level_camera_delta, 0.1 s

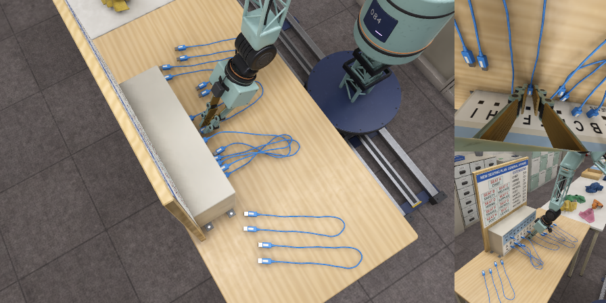R -89 1058 471, -43 87 -26, 51 0 -86, 15. Camera 1093, -2 94 33, 100 2 0

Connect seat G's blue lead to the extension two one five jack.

R501462498500500500485
